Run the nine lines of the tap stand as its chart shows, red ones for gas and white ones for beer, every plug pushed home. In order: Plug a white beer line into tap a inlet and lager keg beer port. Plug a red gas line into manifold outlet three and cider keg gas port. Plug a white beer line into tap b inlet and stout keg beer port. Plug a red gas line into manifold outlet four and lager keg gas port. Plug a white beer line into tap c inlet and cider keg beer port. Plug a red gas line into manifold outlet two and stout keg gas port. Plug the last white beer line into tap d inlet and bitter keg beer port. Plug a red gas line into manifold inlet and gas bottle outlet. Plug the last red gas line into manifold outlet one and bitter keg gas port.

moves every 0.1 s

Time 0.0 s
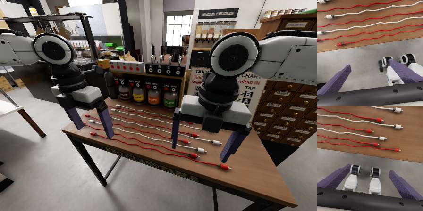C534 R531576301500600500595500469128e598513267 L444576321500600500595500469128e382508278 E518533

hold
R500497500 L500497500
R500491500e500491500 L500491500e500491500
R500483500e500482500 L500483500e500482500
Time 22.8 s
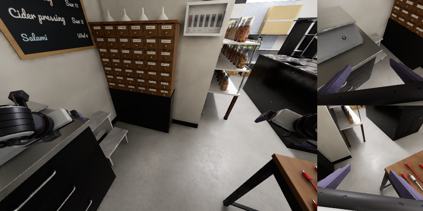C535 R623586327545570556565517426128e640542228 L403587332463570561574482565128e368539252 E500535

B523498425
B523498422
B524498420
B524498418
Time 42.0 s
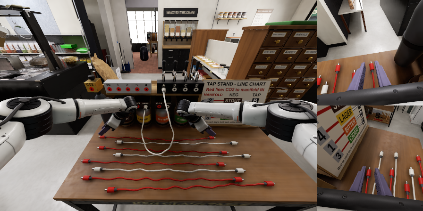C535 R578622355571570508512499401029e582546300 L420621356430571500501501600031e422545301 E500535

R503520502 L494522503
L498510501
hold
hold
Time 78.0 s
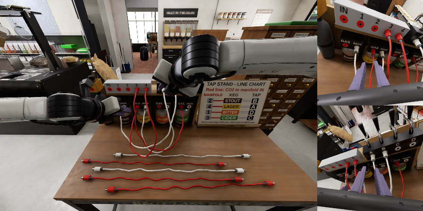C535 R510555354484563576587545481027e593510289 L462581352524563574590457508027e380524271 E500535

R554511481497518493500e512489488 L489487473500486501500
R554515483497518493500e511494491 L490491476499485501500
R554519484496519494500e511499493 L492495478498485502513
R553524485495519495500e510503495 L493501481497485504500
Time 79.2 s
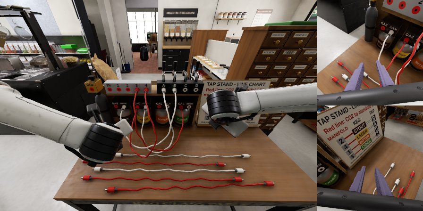C535 R575589336552572545550517415030e608518283 L453595327466571562574480564040e405518290 E500535

R544533488495518496500 L495529483495487506500
R544533489495518496500 L497530486495487506500
R543534489495518497500 L498531490495488506500e532513515
R542535489494517498500e506516499 L500532498495488505500e533509512
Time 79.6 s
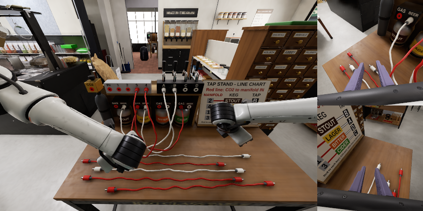C535 R594603331565572523525508404030e612526283 L452608321449571548562491578040e419524298 E500535

R541536490494517498500e504516501 L501531507495488504500e529514510
R536538492495516498500e501518503 L501530513495489504500e521521509
R531540493496513498500 L500530516496492503500
R522535495498508499500 L498526512497496501500
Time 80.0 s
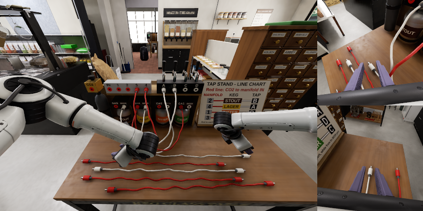C535 R610620327570571503504500400030e613534284 L452622327438570535549500587040e430533302 E500535

R513527498 L497519506499499500500
R505514499 L498510502
R501504500500500500500
hold
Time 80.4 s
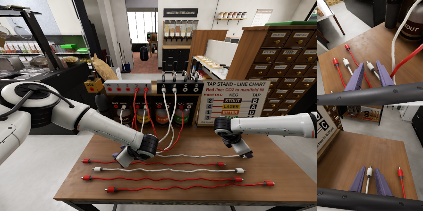C535 R612626327570571501502500400030e613538284 L451625328438571534549500587040e430536303 E500535

hold
hold
R500500500
R500500501
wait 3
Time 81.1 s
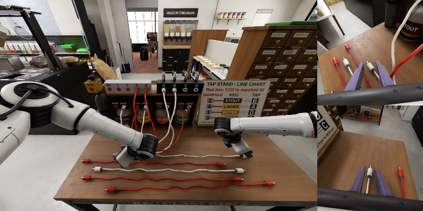C535 R612626327570571502502500400030e613538284 L451625328438571535549500587040e430536303 E500535

R502510500500501499500 L496506504500501500500
R504519500500502499500 L493512507500503500500
R503520500 L494514505
R501515500 L497512502
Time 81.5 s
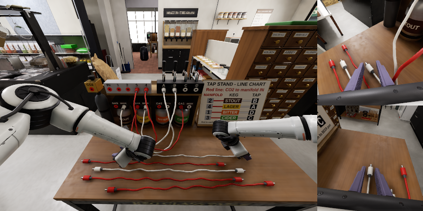C535 R613632327571570500500500400030e611541286 L449629330439571536551500586040e429538303 E500535

R501508500 L499507500
L501503501
R500502500 L501505501
L501508501
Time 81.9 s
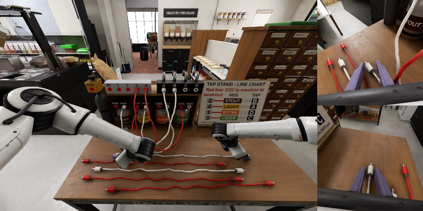C535 R613633327571570500500500400030e611542286 L449632330439571536551500586040e430540303 E500535

L500506500
hold
R500502500500500501470 L500502500
hold
hold
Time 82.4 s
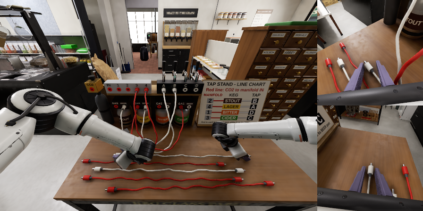C535 R613633327571570500500500400030e611542286 L449633330439570536551500586040e430541303 E500535

hold
hold
hold
L500502500500501499460
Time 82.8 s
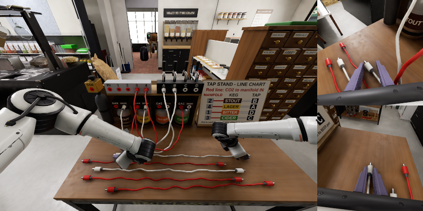C535 R613633327571571500500500400016e611542286 L449633330439570537551500586040e430541303 E500535

hold
L500502500500500500500
hold
hold
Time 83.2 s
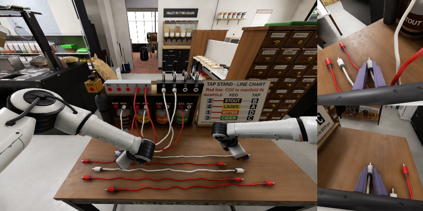C535 R613633327571571500501500400016e611542286 L449633330439571537552500586016e430540303 E500535

R501502499500500500500
hold
hold
hold
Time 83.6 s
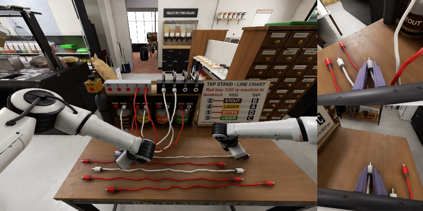C535 R613633327571570501501500400016e611542286 L449633330439571537552500586016e430541303 E500535

hold
hold
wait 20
R497487502500498501500 L500488493500501499500
R492472505501496501500 L501474485500502499500
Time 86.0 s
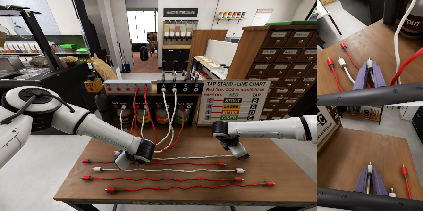C535 R611629328570571503503501400016e611541285 L450629328441571538553499585016e429539302 E500535

R482464511504492501500 L502467473501503498500
R472466516506488502500 L504470463501504497500
R467470518506486503500 L507471460502505497500
R466474518506485504500 L511469461502505497500e507474497
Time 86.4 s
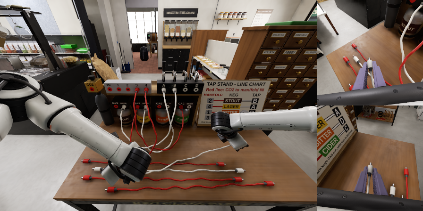C535 R600615335565573521521509403016e612533284 L452616313448573544559494581016e425530301 E500535

R466479517506485504500 L516465469503507497500e517463495
R466481515506485504500 L521461477503508497500e522454490
R466482514506485504500 L525459488503509497500e519454486
R468482513506484504500 L529457497504509497500e516453481
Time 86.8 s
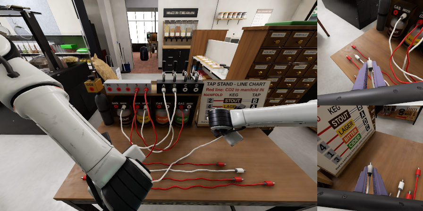C535 R585607341554573541542520411016e611529284 L462599305458573554568486572016e432512297 E500535

R470481512506484504500 L531457505505510496500e509459480
R472481509506485504500 L533458510505511496500
R474481507506485504500 L533459515506512496500
R476481505506484504500 L533461520506513495500
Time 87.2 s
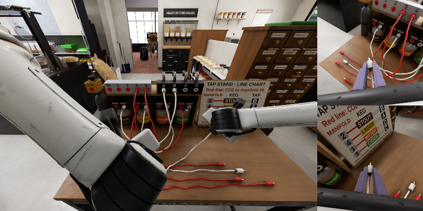C535 R573599345538571559560530425016e613525281 L476581310472570566578477558016e434498289 E500535

R479480503506484504500 L534462523506514494500
R480481502505484503500e513494484 L533464526506514494500
R481483502505485503500e515494483 L534467530506515493500
R482484501505485504500 L535470532506515492500
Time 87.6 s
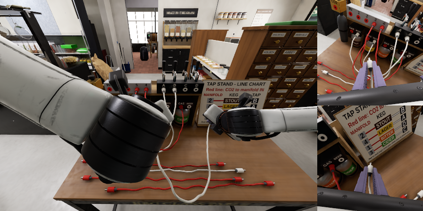C535 R564590346518568571573539444016e619523275 L491565322494566575586465538016e427495286 E500535

R483484501505484505500 L536474533505515492500e484510504
R484486501505484505500 L538479534504515492500
R485489503504484504500 L539485536503514492500
R486492506503484504500 L539489536502514492500
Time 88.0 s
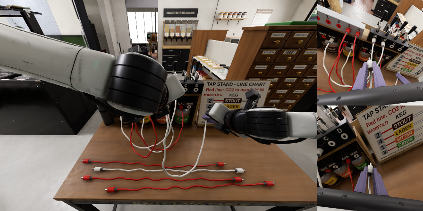C535 R557585347496563577582547466016e626525266 L507557337517562577587454517016e422500288 E500535

R488496510502484503500 L540493536502514493500
R489501513502483502500 L540497536501513493500
R489506516501483502500 L539502537501511493500
R489509521500483501500 L537506537500510494500
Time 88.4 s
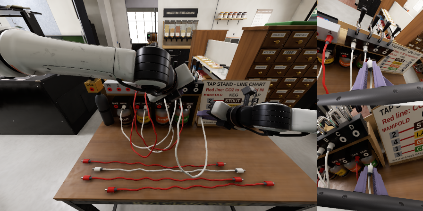C535 R553585352477561576586550486016e630528261 L522555351534559573584446503016e424508294 E500535

R488512528500486500500 L533513536500507495500
R486514532500490500500e485494524 L528519534500504497500e522518511
R486512529500495500500 L520520528
R490508522 L513516520500501499500
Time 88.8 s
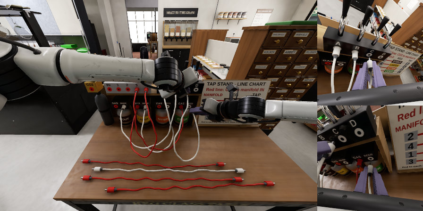C535 R546591366466561571587550499016e624527269 L535562366542557570582443497016e433515298 E500535

R494504511 L507511509
R498501504 L503505502
hold
hold
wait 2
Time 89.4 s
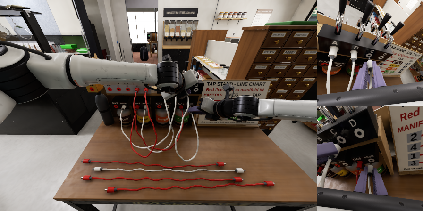C535 R546592368466561571587550499016e622527272 L536564368543557570582443497016e435517299 E500535

L500500499
hold
hold
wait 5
R500499504 L500501505
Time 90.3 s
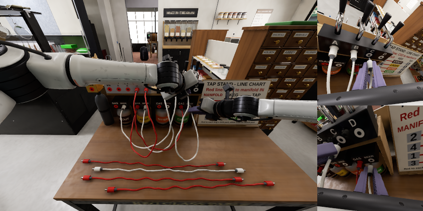C535 R546592368466561571587550499016e622527272 L536564368543557570582443497016e435517299 E500535

R500499509500499501500 L501501511
R500499512 L501500513
R501499511 L500499511
R500499509 L499500509
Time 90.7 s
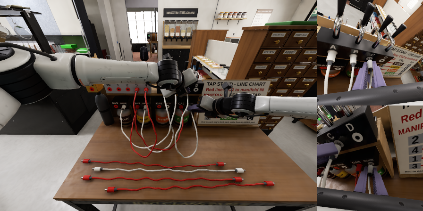C535 R546592372464561570586550500016e620526274 L536564372543557570582443497016e437518300 E500535

R500499509 L499500509501500500500
hold
hold
hold
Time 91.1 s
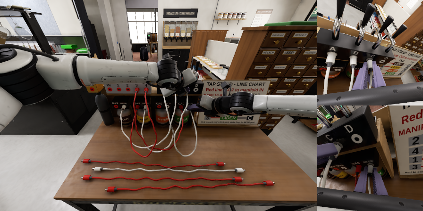C535 R546592373465562570586550499016e620526275 L536564373543557570582443496016e437519300 E500535

hold
R501498509 L499499509
R501497513 L498498512
R500497514 L498499514
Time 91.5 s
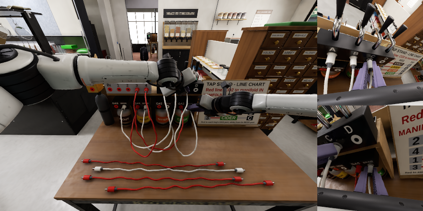C535 R546592374464562570586550499016e619525276 L536564374543558569582443496016e437519301 E500535

R500498514 L498499515
L499499512
R501498511 L499498510
R501499505 L499499504
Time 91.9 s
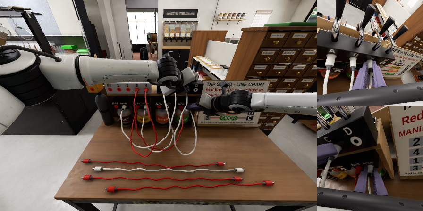C535 R546592375464563569586550499016e618525277 L536564375543558569582443497016e438519301 E500535

R500499499 L499500499
R500499498 L499500498
L499500498
R499499499
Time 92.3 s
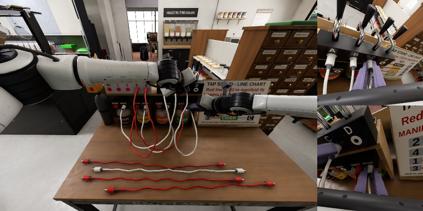C535 R546592373465561571586550499016e620526275 L536564374543557570582443496016e437519300 E500535

R500499499 L500500498
L499500498
R499499499500500500511 L499500498500500500511
hold
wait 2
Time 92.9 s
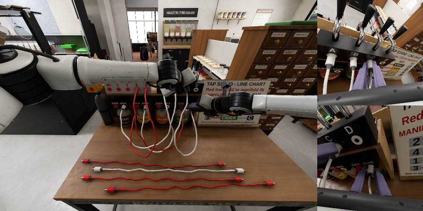C535 R545591373465561571586550499027e620526275 L536564374543556571582443496026e437519300 E500535

R501500499 L500500498
hold
R501500498 L500499498
R504496490e506495491 L493490488
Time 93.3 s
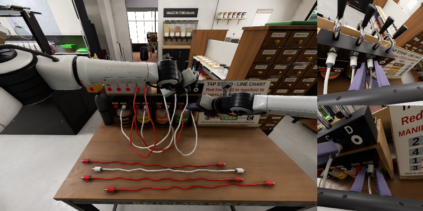C535 R546591373465561571586550499027e620526274 L536564373543557570582443496027e437519300 E500535

R509491479 L485481476500499500500
R512487471500502500500 L476476468500497501500
R514486467500504500500e521510471 L470478466499494503500
R514487469500508500500 L464483467499489504500
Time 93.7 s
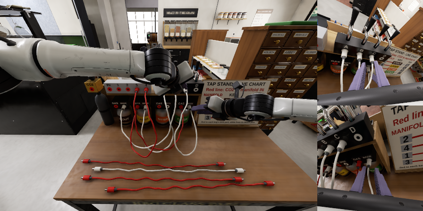C535 R551586362467561572586550497027e627527264 L526555361539557572583444500027e427511296 E500535

R513488471500512500500 L460490469499485505503e490474484
R511488476500513500500 L456497472498483506500
R510490480499514499500 L453503475497483507500
R509494482499514498500 L451508476496483507500
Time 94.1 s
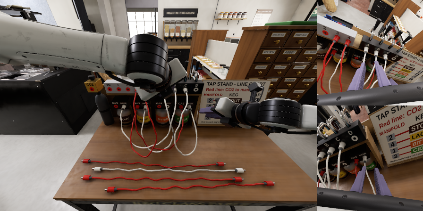C535 R556581351481561577584550481027e631528258 L508553348517561578585451520030e422502290 E500535

R508497483498514498500 L450512477496482506500
R509500484498513497500 L449515477496482506500
R510503486497513496511 L449517478495482506500
R509507487496513495500 L450520479494482506500e494496495
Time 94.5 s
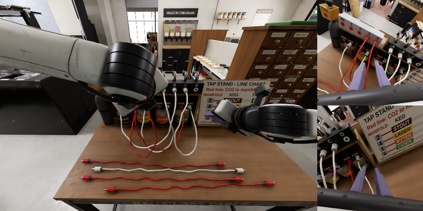C535 R560581343499564577581546463027e628526262 L486558338492565575580459543030e418499286 E500535

R509510488495512494500 L451523481494482506500e494498497
R509512487494511494500 L452526482495482505500e494502500
R510514486494511494500 L453528484495482505500
R510516484494512494500 L455530486494483505500
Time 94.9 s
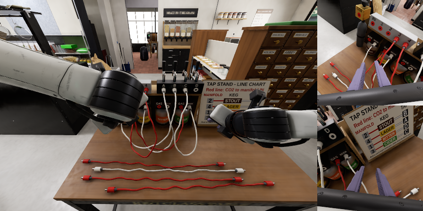C535 R564586338518569570576535446038e622522270 L466569331469569565568469566030e415500286 E500535

R510518482494512494500 L456532486494483505500
R509519481494511494500 L457533487494483504500
R509521480494511494500 L458534489494483504500
R509523480494511494500 L459536490494483504500
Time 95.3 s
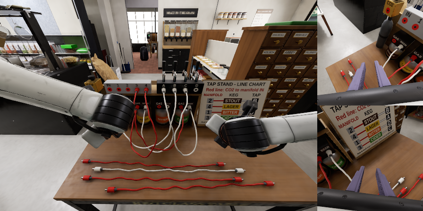C535 R568594329535572560568524431038e615522279 L447584325450572549551479583030e411507288 E500535

R509525480494511494500e478505521 L460537490494483504500e493518506
R508527480494511494500 L461537491494483503500
R507528480494511494500 L463537492494483503500
R505531482494511494500 L466540493494484503500
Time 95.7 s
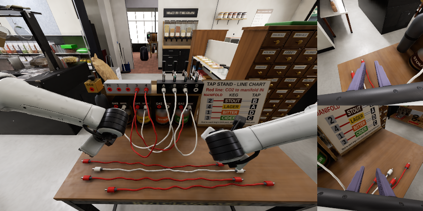C535 R572606321551573546557511419038e606526288 L430600321436572527528489595030e407516291 E500535

R504533484494511494500 L469541495494484503500
R503533489495509495500 L472542497494485502500
R503532494496506496500 L476541498495488502500
R504526498498503498500 L482535499497493501500
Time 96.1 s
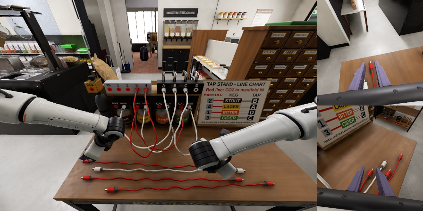C535 R573620315562571533546501411038e597536295 L417618320430571505507499600030e406528294 E500535

R504519501 L489526500499497500500
R502510501 L495514500
hold
R500500500
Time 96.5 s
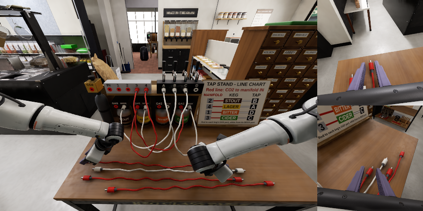C535 R574626316563571532546500411038e597539295 L414626320429571503504500600030e406533295 E500535

hold
hold
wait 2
L500500501
hold
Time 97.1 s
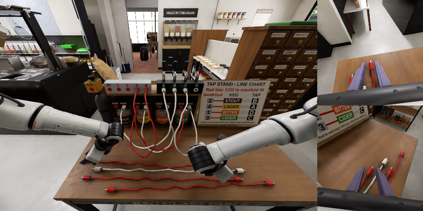C535 R574626316563571532546500411038e597539295 L414626320430571503504500600030e406533295 E500535

hold
hold
R503506504 L498509500500502501500
R505511507500499499500 L496519500500504501500
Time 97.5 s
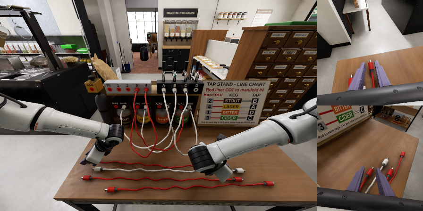C535 R575626316563571532546500411038e597540295 L414627320429571504505500600030e406534295 E500535

R504513506 L497520500
R501512503 L499515499
R499507503 L500508500
R498503505
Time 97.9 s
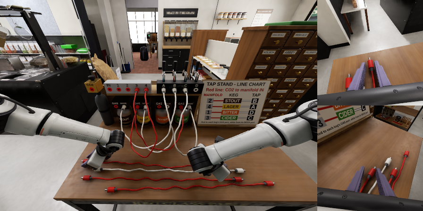C535 R576631319563570533546500411038e596542296 L413633320429570505507500600030e407538296 E500535

R497505504 L500502500
R498508502
R500507501
hold
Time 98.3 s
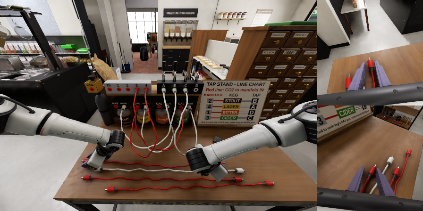C535 R575633320563570533546500411038e595544296 L413633320429570505508500600030e407538296 E500535

hold
L500502500500500499470
hold
hold
hold
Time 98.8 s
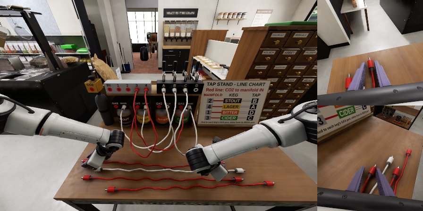C535 R575633320563570533546500411038e595544296 L413633320429570506508500600030e407538296 E500535

hold
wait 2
R500501500500500500462
hold
hold
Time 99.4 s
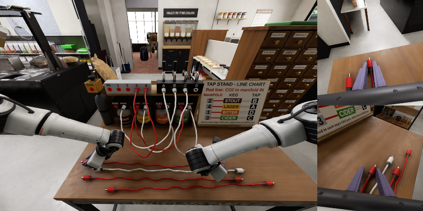C535 R575633320563570533546500411038e595544296 L413633320429570505507500600016e407538296 E500535

hold
hold
hold
hold
hold
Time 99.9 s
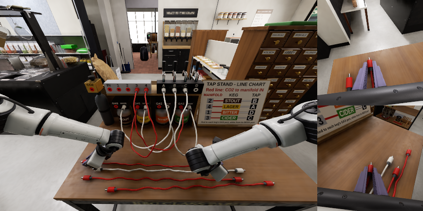C535 R575633319563570533546500411016e595544296 L413633320429570505507500600016e407537296 E500535

R498485496499500501500 L502485499500502499500
R495469489 L505468495501505499500
R491462478500500501500 L509458488501509498500
R487462470500500502500e494472500 L513456485501513498500
